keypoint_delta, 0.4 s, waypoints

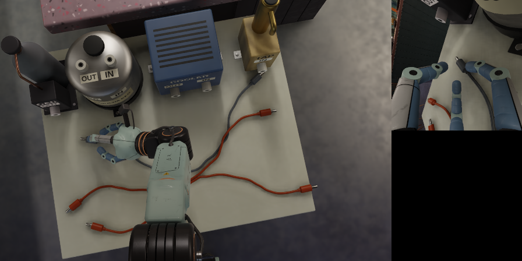R -263 1052 103, -84 53 10, 52 85 -6, 36, tips 0 -26 147, 23 13 146, -23 13 146. Base. Camera 1096, 0 99 12, 100 0 0

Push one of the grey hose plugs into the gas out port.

R492506502502504500498496500i500500500m500500500 B500500500
